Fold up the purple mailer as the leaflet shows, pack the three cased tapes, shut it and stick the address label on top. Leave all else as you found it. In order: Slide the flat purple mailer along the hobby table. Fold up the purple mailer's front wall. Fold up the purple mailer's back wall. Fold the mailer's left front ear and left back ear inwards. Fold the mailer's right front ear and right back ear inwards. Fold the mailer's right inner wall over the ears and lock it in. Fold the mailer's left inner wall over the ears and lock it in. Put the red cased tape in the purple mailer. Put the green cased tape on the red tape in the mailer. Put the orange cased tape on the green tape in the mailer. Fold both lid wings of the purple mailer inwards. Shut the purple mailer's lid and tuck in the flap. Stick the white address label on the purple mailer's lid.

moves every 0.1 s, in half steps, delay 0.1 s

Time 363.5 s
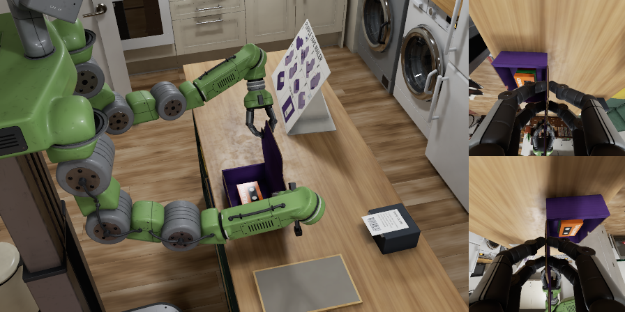C541 R525772507488567574401499485000t518491645i518506644m482507644r482492644e457739450 L511768579510587451598500521000t518507644i518495643m482494643r482506643e439726569

Rt500513493i500481490m500481490r500519490 Lt500481489i500527482m500528482r500472482
Rt500516491i500477486m500477486r500523486 Lt500482490i500527483m500527483
Rt500523486i500469478m500468478r500532478 Lt500478487i500531479m500532478r500468478
Rt500525484i500466475m500466475r500535475 Lt500477486i500532477m500533477r500467477
Ri500466475m500465475r500535475 Lm500533476r500467476
Ri500466474
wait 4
L495498496
hold
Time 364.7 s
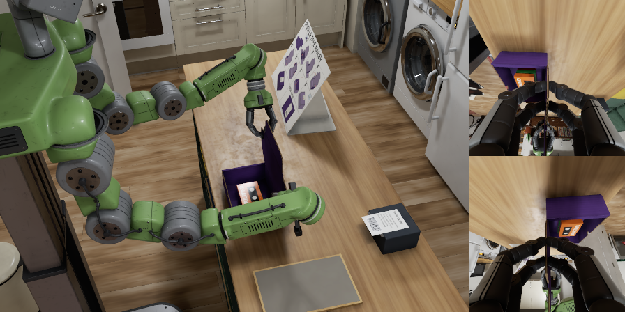C541 R525772507488567574401499485000t518493644i518505644m482506644r482494644e457739450 L511768579510587451598500521000t518507644i518495643m482494643r482506643e439726569

hold
hold
R492502496498514501500 L491500494500484500500
R484502495498528501500 L485500494500468500500
R478500494500534503500 L481498492500462500500
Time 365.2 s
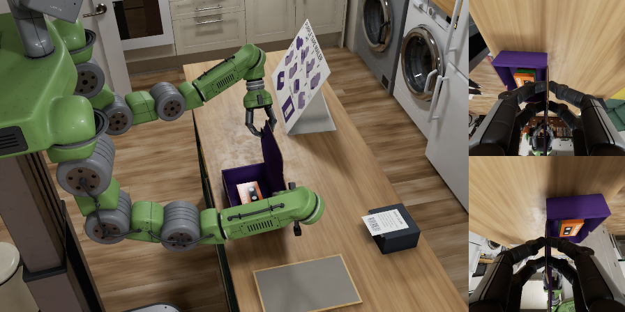C541 R525772508491567574401499489000t518493644i518505644m482506644r482494644e455740450 L511768579512587452597500526000t518507644i518495643m482494643r482506643e437727568

R476500495501534502500 L480498490499462498500
R479502498501534502500 L482500489499462498500
R480504500501534502500 L483502488499462498500
R480504500503534500500 L485502486500462497500
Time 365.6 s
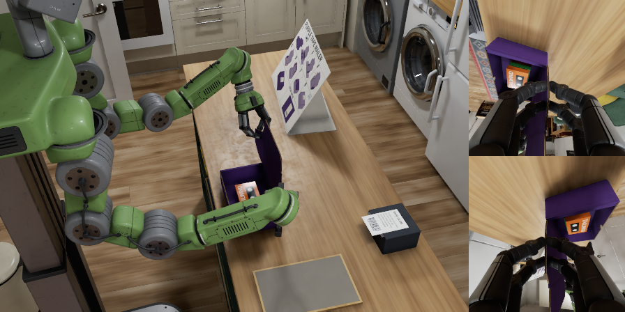C541 R521772507509567574401498514000t518493644i518505644m482506644r482494644e441745449 L507767578526587457586500552000t518507644i518495643m482494643r482506643e427734564

R480504503504534499500 L486502485499462496500
R478504504504534499500 L485502484498462494500
R478504504505534496500 L484502482498462494500
R476506505506534495500i500466476 L483504480495462494500
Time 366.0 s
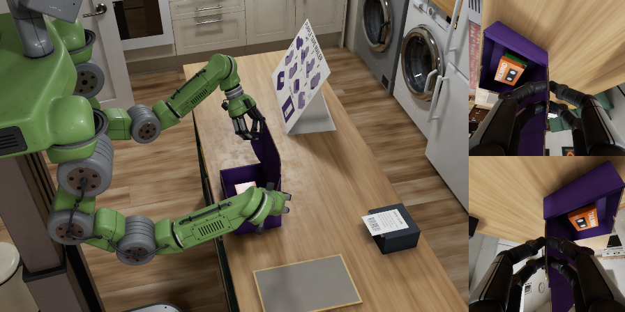C541 R517772508528566570408498539000t518493644i518505643m482506644r482494644e426749448 L505768576540586467567497574000t518507644i518495643m482494643r482506643e417740557

R478508507508534497500 L483506480496462491500
R480508507509534496500 L486506481496464491500
R480510507509534496500 L487506480496464491500
R480512507511534494500 L486508478494462489500
